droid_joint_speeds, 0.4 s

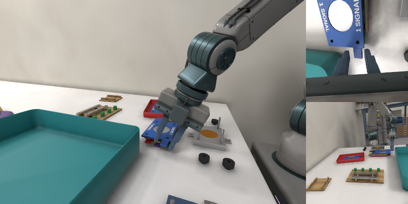R joints -36 10 -5 121 -20 33 138, 478 199 38, 37 -1 -93, -93 3 -37, 30. Torso joints 374. Base. Camera 416 521 231, 28 -92 -28, -96 -29 2

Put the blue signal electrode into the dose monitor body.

[-0.01, -0.11, 0.02, -0.02, 0.03, 0.13, -0.03, 0.73, 0.000, 0.000, 0.000, 0.000]
